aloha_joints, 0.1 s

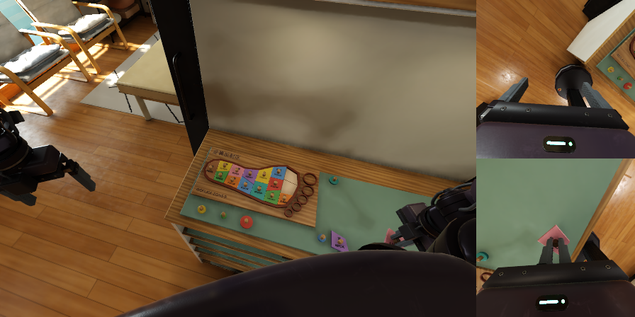R joints 72 128 -109 127 -57 -10 3, 148 -478 82, 0 0 -100, -99 14 0, 11. L joints 136 55 -135 114 -75 20 142, 435 288 256, 0 0 -100, 0 -100 0, 110. Torso joints 796. Base. Camera 122 -21 677, 56 -17 -81, -29 -96 0
[2.372, 0.953, -2.365, 1.995, -1.303, 0.351, 2.481, 1.00, 1.259, 2.230, -1.897, 2.216, -0.989, -0.177, 0.047, 0.10, 0.796, 0.000, 0.000, 0.000]

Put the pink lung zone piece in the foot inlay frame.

[2.378, 0.955, -2.363, 1.997, -1.308, 0.354, 2.481, 1.00, 1.269, 2.092, -1.826, 2.271, -1.069, -0.210, 0.209, 0.00, 0.794, 0.000, 0.000, 0.000]
